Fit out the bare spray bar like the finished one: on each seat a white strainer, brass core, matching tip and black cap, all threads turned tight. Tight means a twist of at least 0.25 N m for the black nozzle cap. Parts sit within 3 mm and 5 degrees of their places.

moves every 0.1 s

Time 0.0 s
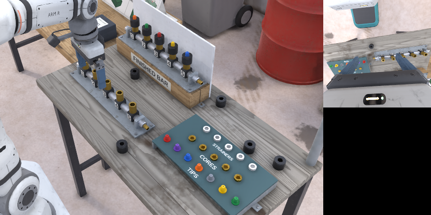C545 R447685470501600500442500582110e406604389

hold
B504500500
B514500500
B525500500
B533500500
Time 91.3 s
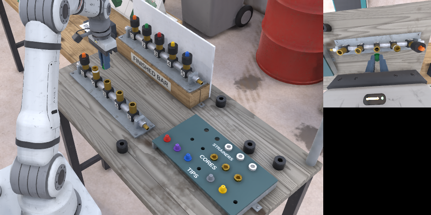C545 R444724532501600500437501578012e430620450

R466496541
R473502533
R481506522
R491504511
hold
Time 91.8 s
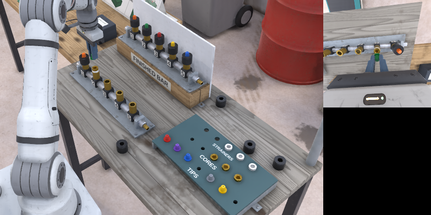C545 R433725545500600500437500578012e426627460

hold
R500500499
R500502499
R500510499
R500518499
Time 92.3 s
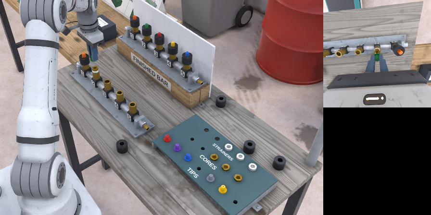C545 R433728544500600500437500578012e426627461

R500521500
R500519500
R500515500
R500511500
R500506500
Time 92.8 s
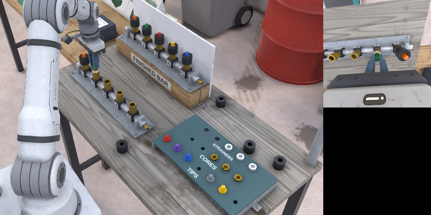C545 R433736545500600500437500578012e426630464

hold
hold
R500501500500500500511
R500500500
hold
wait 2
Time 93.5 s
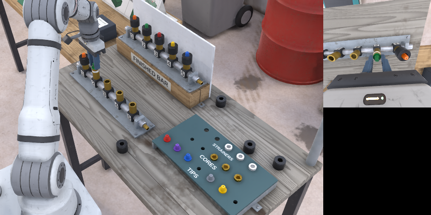C545 R433736545500600500437500578023e426630464

hold
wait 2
R500487499
R501476497500499500529
R505475486500494500500
R510482473500487500500
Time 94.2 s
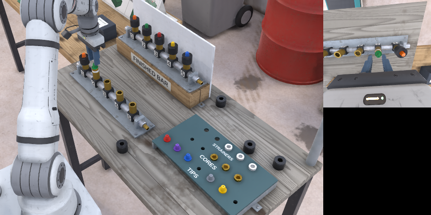C545 R434728542500600500434500575032e426626460

R515493462500474500500
R516503455500461500500
R517510454500454500500
R516512455499452500500
R516512456499451500500
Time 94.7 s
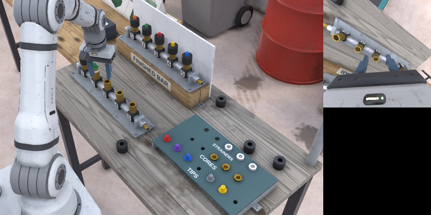C545 R443730519500600501401500515052e429616445

R516512457500450500500
R516513456500450500500
R516513456500450500500
R516512457500450499500
R516512457500450499500
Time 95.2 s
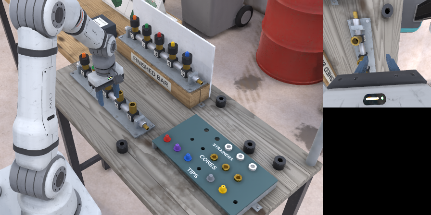C545 R452737496500600501430500429052e432611433

R516512456500450500500
R517513455500452500500
R517515454500459499500
R516516456499469499500
R513516465499482500500
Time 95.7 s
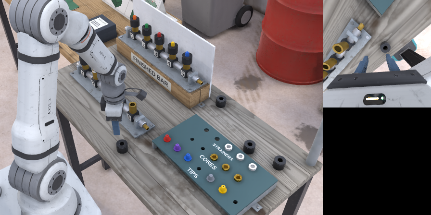C545 R461745471500600500501500400052e436609425

R509515476500493500500
R504509488500498499500
hold
hold
R500500501
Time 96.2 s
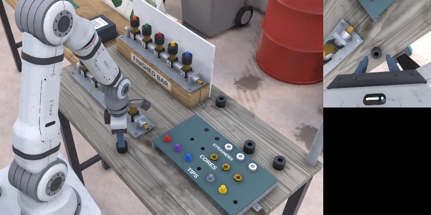C545 R464749465500600500508500400052e438609425

hold
hold
hold
R501500500
hold
hold
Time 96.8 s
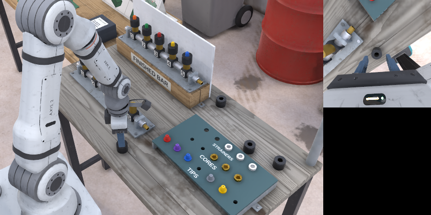C545 R464749465500600500508500400052e438610425

hold
R499509501
R498518502
R499523502
R499522501
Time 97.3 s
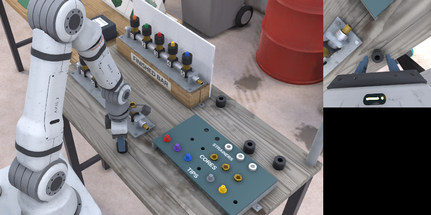C545 R463757466500600500508500400052e442613431

R499518500
R500513500
R500507500
hold
hold
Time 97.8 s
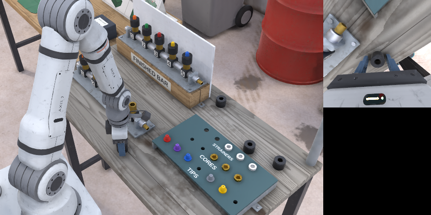C545 R463762466500600500508500400052e445616437

R500499500500500500460
R501500500500500500460
R501500500500500500460
R500500500500500500460
R500499500500500500490
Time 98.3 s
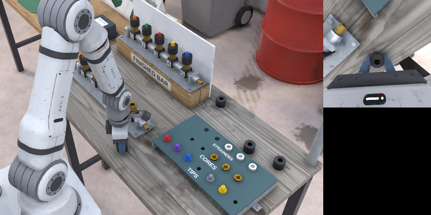C545 R463762466500600500508500400037e445616437

R500499500500500500490
R500500500500500500490
hold
hold
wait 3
R499487502
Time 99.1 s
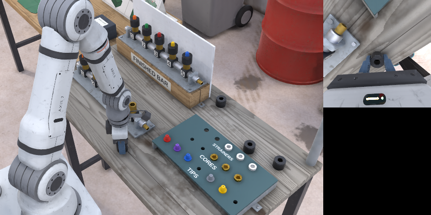C545 R463762466500600500508500400037e445616437

R497473507500498500500
R493465518500492500500
R489464531500487500500
R485468541500481501500
R483474545500477501500
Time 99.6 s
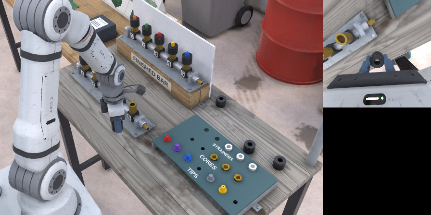C545 R459744478500600500527500404037e435610429

R483479547500475501500
R482482549500475501500
R482483550501475500500
R482484550501475500500
R482485550500475501500
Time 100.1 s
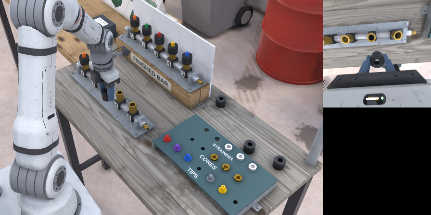C545 R449734505500600500568500426037e431613438

R481486551500475501500
R481485551501476500500
R482485550501477500500
R482486550501480500500
R483488548500486501500
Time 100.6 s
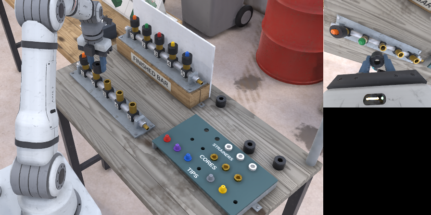C545 R438726532500600500593500462037e427621452

R485494539500492501500
R490501528501497500500
R495502514
hold
hold
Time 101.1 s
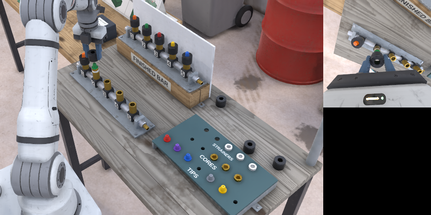C545 R434725545500600500595500469037e426627461

R500500500
R500502500
R500507500
R501513499
R500518500
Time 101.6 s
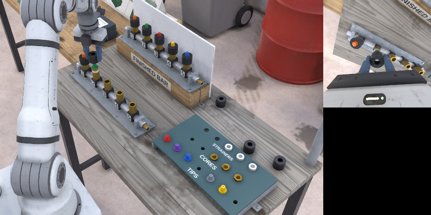C545 R434728545500600500595500469037e426628462

R500519500
R500518500
R500517500
R500517500
R500515500
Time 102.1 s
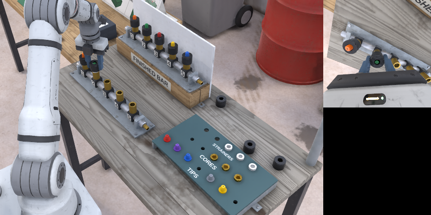C545 R434738545500600500595500469037e426631465

R500508499
R501503500
hold
hold
R501502500500523500500
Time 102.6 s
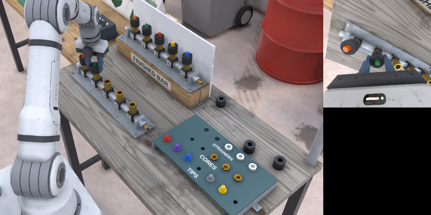C545 R433740545500600500594500465036e426632466

R501501500500546500500
R501501500500555500500
R501501500500556500500
R501501500499556500500
R501501500499556500500
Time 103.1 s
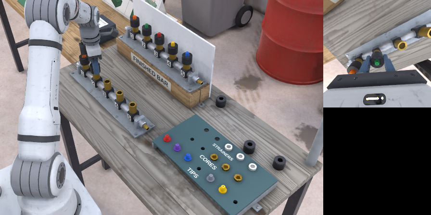C545 R434740544500600500520500402036e426632466

R500501500500557500500
R500501500500557500500
R500501500499556500500
R500501500499556500500
R500501500499556500500
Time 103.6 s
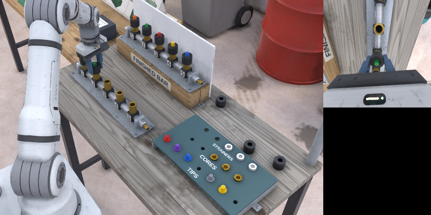C545 R433740544500600501425500434036e426631465

R500501501499556500500
R500501501499556500500
R500501501499556500500
R500501501500556500500
R500501501500556500500
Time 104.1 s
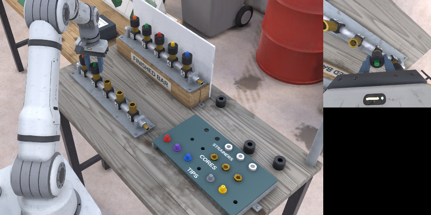C545 R433740544500600500405500531036e426631466

R500501501500556500500
R500501502500556500500
R500501502500556500500
R500501502500556500500
R501501502500556500500
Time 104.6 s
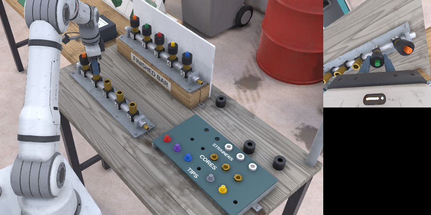C545 R433740544500600500479500598036e426632466

R501501502500556500500
R501501502500556500500
R501501501500556500500
R501501501500556500500
R501501501500556500500
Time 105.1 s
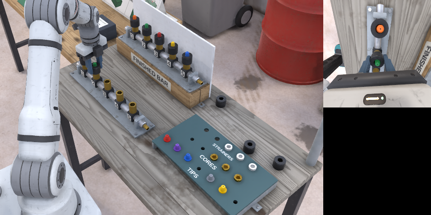C545 R433740545500600500574500567036e426632466

R501501501499556500500
R501501501499552500500
R501501501500532500500
R501501501500512500500
hold
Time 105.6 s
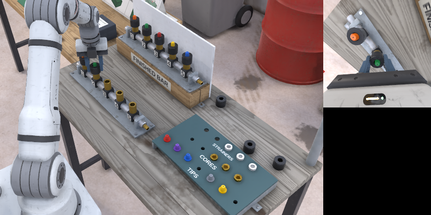C545 R433740545500600500599500512036e426632466

hold
R501501501500499500511
hold
hold
hold
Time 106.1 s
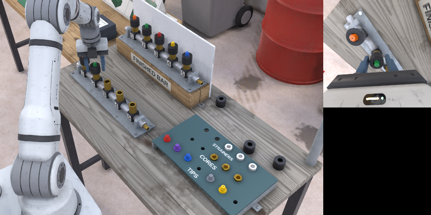C545 R434741545500600500599500513047e426632466

R500499499500496500500
R500500500500477500500
R500500500500456500500
R500500500500446500500
R500500500500445500500
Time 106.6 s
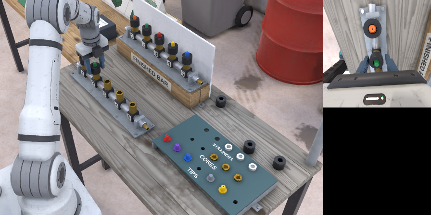C545 R434741545500600500571500570047e426632466

R500500500500445500500
R500500499500445501500
R500499499500444501500
R500499500500444500500
R500500500500445500500
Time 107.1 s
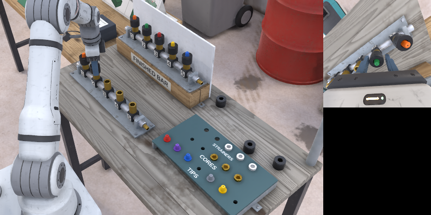C545 R434740545500600500475500597047e426632466

R499500500500445500500
R500500500500445500500
R500500500500444500500
R500500500500444500500
R500500500500445501500
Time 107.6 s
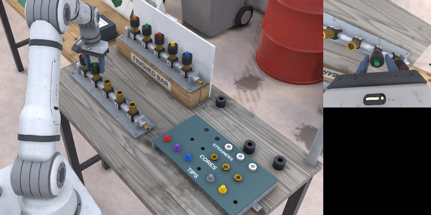C545 R434741545500600500404500527047e426632466

R500500499500445501500
R500500500500445500500
R500499500501445500500
R500499500501444500500
R500500499500444500500
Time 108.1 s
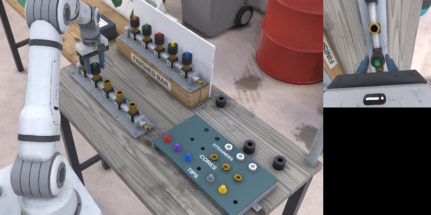C545 R434740545500600500428500431047e426632466

R500500500500445500500
R500500500500445500500
R500500500500445500500
R500500500500444500500
R500500500501444500500
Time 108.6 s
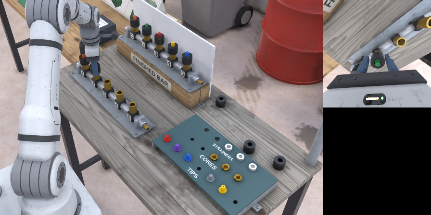C545 R434741545500600500524500403047e426632466

R500499499501445501500
R500499499500445500500
R500500500500445500500
R499500500500448500500
R500500500500468500500
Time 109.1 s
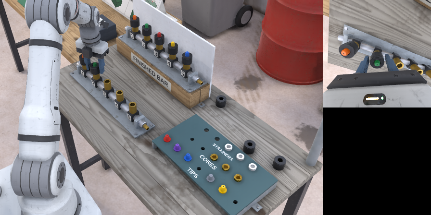C545 R433740545500600500594500465047e426632466

R500500500500489500500
R500500500500498500500
R500500500500500500460
R500499500500500500460
R500500500500500500460
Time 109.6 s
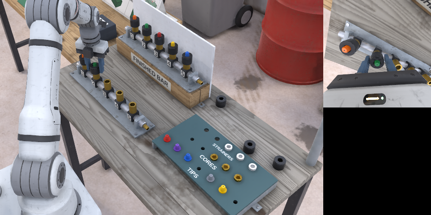C545 R433740545500600500595500469038e426632466

R500500500500500500460
R500500500500500500490
R500500500500500500490
R500500500500504500490
R500500500500524500500
R500500500500544500500
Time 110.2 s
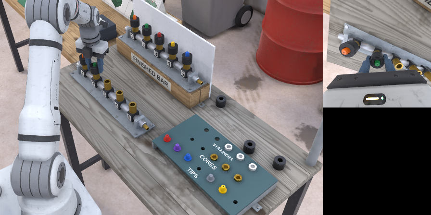C545 R433741545500600500589500455037e426632466

R500500500500553500500
R500500500500555500500
R500500500500556500500
R500500500500556500500
R499500501500555500500
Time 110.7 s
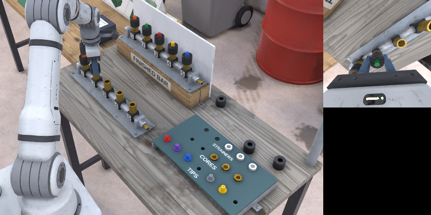C545 R434741544500600500508500400037e426632466

R499500501500555500500
R499500501500556500500
R499500501499556500500
R500500501499555500500
R500500502499555500500
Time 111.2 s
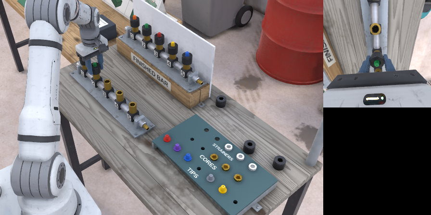C545 R434741544500600501418500442037e426632466

R500500502499556500500
R500500502499556500500
R500500502499555500500
R501500502500555500500
R501500502500556500500
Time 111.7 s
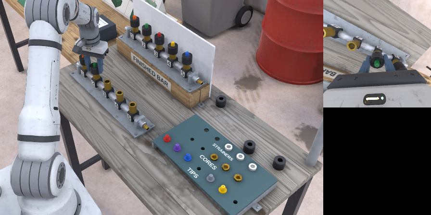C545 R433741544500600500409500541037e426632466

R501500502500556500500
R501500502500555500500
R502500502500555500500
R502500501500556500500
R502500501500556500500
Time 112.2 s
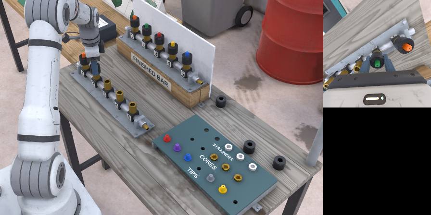C545 R433741544500600500490500600037e426632466

R502500501499556500500
R502500501499555500500
R502500500499555500500
R502500500499556500500
R502500500499556500500
